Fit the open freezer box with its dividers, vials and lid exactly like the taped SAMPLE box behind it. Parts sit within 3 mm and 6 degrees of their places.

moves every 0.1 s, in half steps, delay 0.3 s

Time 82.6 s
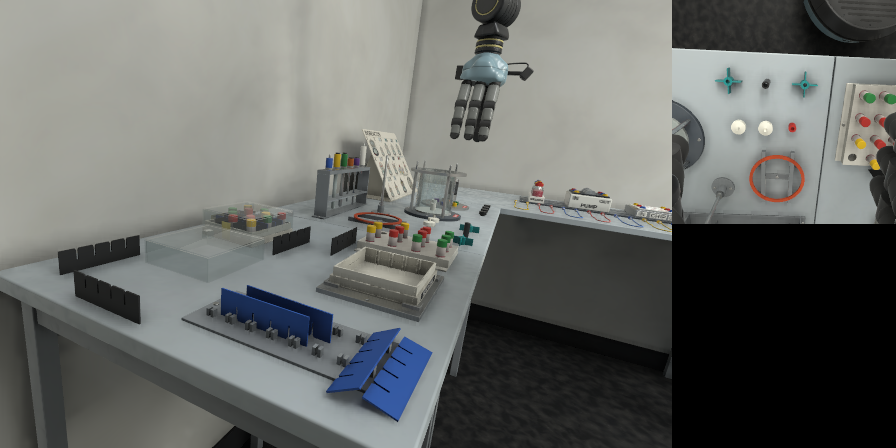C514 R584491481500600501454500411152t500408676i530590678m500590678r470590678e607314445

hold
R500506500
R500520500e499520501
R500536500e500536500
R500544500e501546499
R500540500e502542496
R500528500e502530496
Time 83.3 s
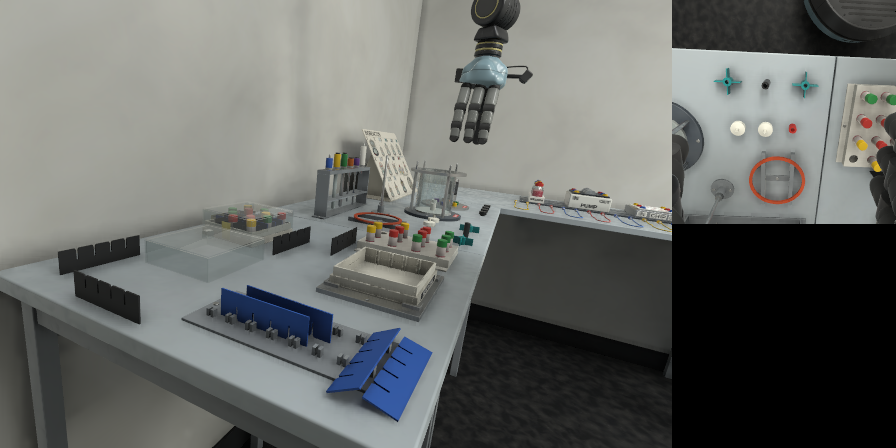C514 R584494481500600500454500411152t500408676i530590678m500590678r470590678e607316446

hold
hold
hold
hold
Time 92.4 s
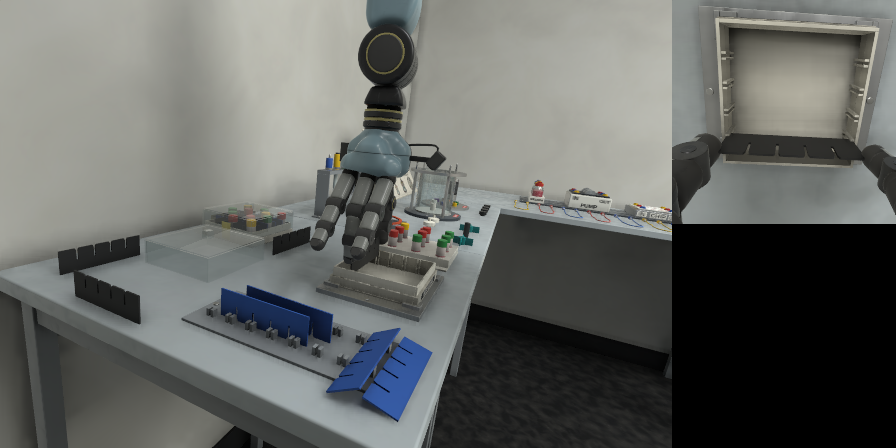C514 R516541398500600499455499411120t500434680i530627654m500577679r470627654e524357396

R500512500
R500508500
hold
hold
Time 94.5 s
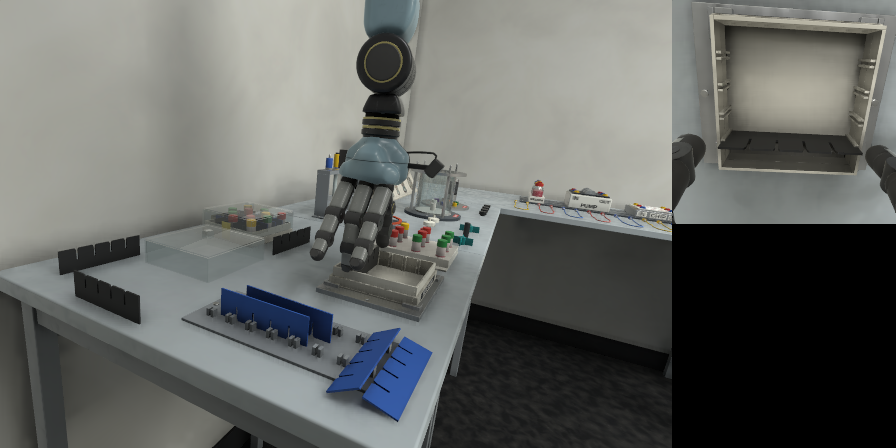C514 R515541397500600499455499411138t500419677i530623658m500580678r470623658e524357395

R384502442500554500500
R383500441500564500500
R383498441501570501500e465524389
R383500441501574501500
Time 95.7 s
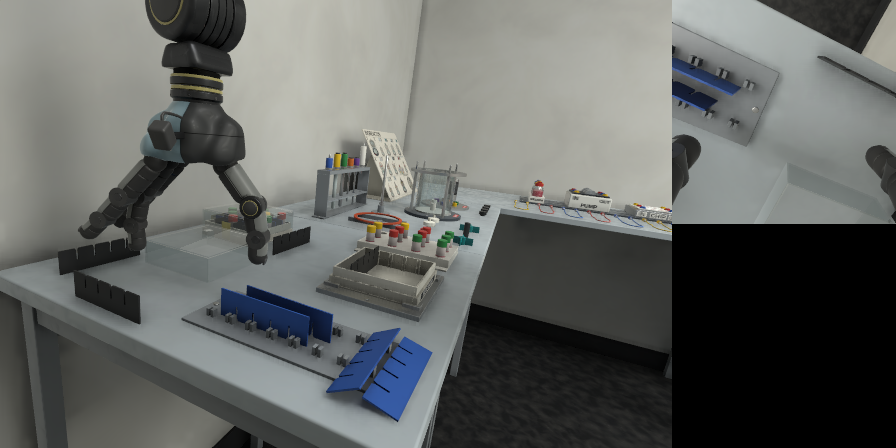C514 R453538366500600500401500515140t500418676i530623658m500581678r470623658e511370342

R448514474501522501500
R470516487501512501500
R486508494
hold
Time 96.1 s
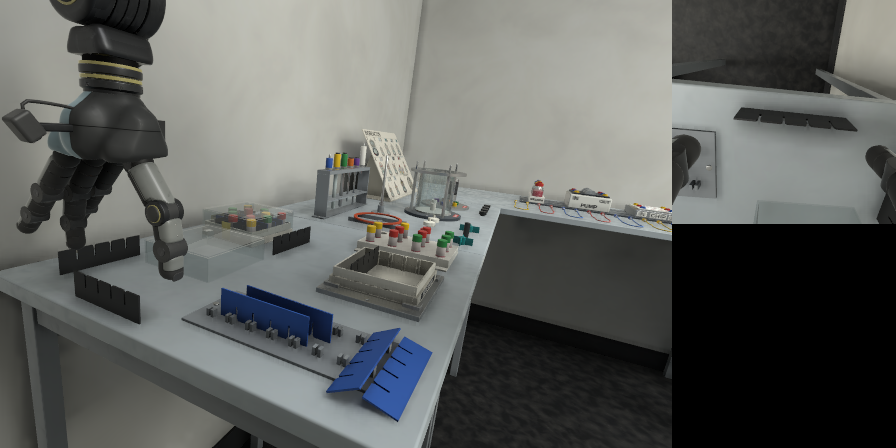C514 R435539357499600501410499543140t500418676i530623658m500581678r470623658e509384329

hold
hold
R500518500499500501500e500514497
R501534501e497528503
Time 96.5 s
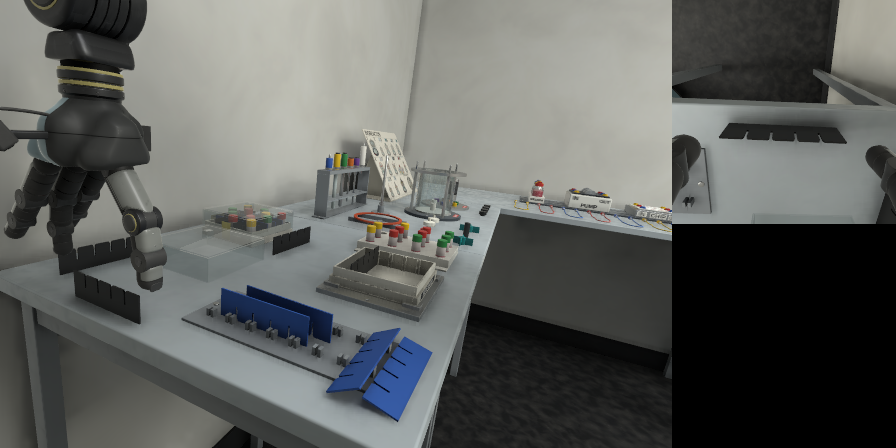C514 R432540356499600501411498546140t500418676i530623658m500581678r470623658e509389328

R503540500e496534504
R500530500
R500516500
hold
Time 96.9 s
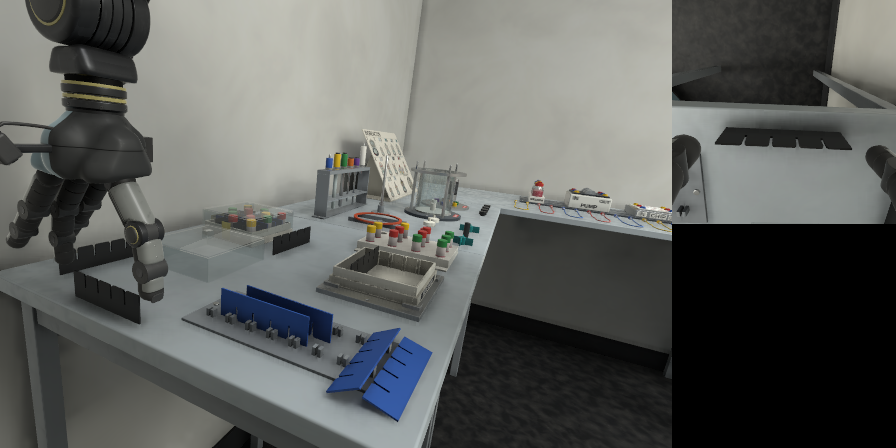C514 R432546356499600501411498546140t500418676i530623658m500581678r470623658e509393328

hold
hold
hold
Rt500508502i500504497m500491502r500504497
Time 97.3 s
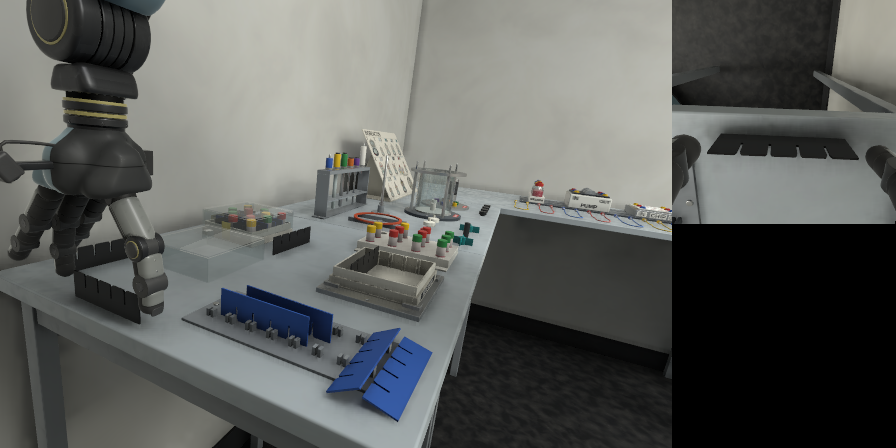C514 R432548356498600501411498546140t500418676i530623658m500581678r470623658e508395329

Rt500512503m500489502
Rt500512503m500489502
Rt500509502m500489502
Rt500508501m500489502
Rt500508501
Rt500510501
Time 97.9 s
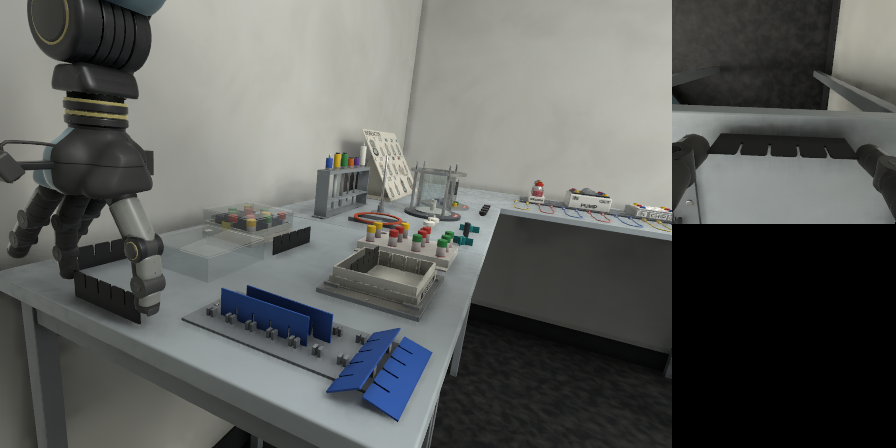C514 R432548356498600501411498546123t500426678i530626656m500572680r470626656e508395329

Rt500512502
Rt500514502m500489501
Rt500516502
hold
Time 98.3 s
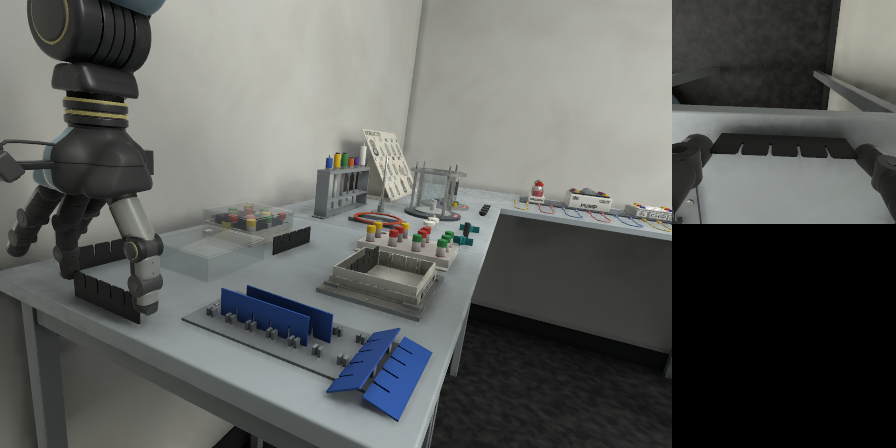C514 R432548356498600501411498546120t500429679i530626655m500572680r470626655e508395329

hold
R503476500
R507450502500502500500
R529426509500514503500
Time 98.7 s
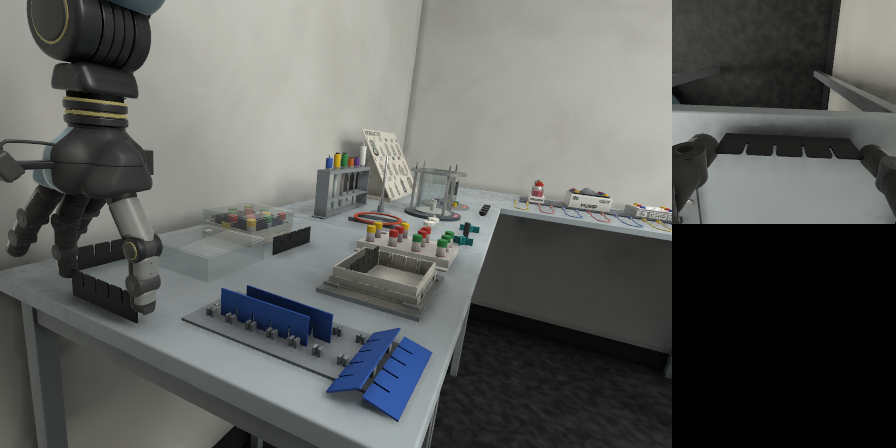C514 R432548356498600501411498546120t500433680i530626655m500575679r470626655e508395329

R560428519501526501500
R592450528501536501500
R611478535500544500500e517428495
R622498538501552499500e515442502
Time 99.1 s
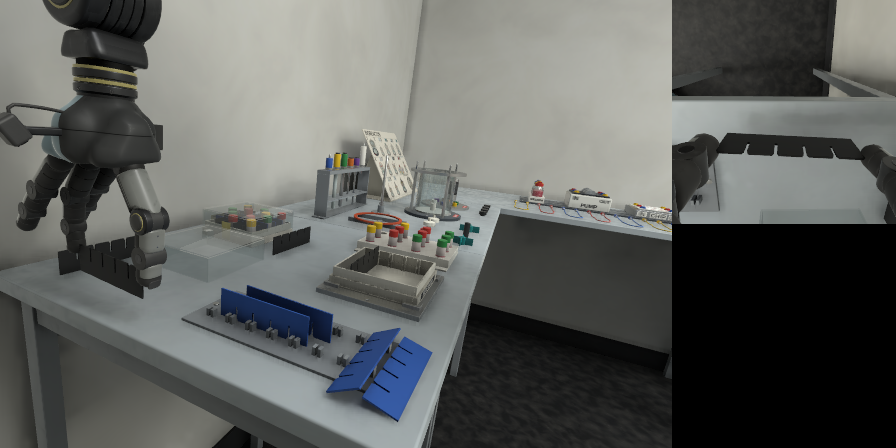C514 R436538357497600501414497551120t500433680i530626655m500576679r470626655e509385328

R622500538501556499500e514450506
R624500537501560499500e512454513
R624500540501562499500e510458520
R622500538501564499500
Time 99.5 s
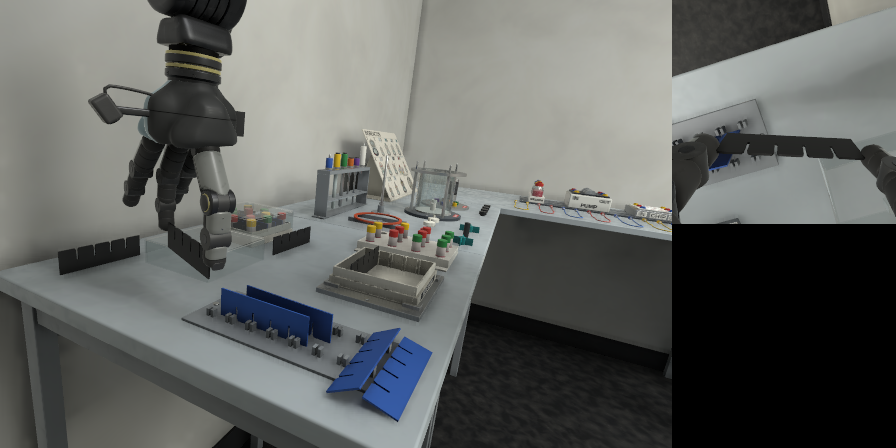C514 R461533364496600503439496579120t500433680i530627655m500576679r470626655e514366328

R621500537501564499500
R618500537501560499500
R613502533501556499500
R588500526501544499500e506478567
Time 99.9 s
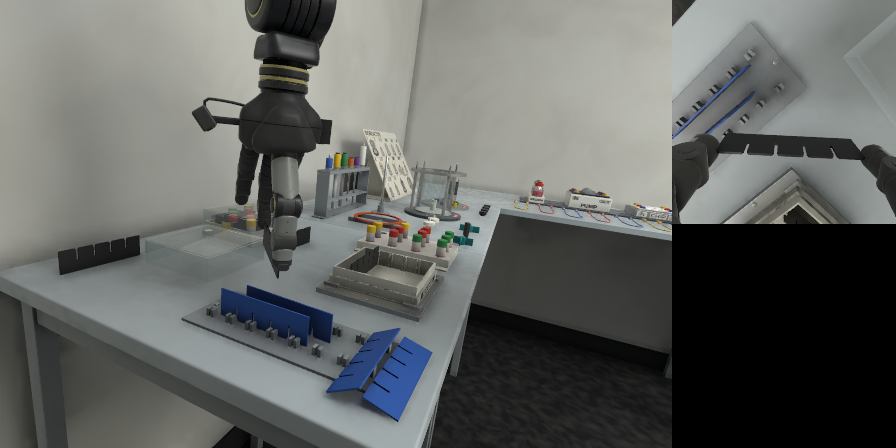C514 R483533371497600504474495596120t500433680i530627655m500576679r470626655e515359333

R560502519501528499500e503490540
R539500511501518499500e502494530
R538502509500514497500e505492544
R539502511500514497500e501500507
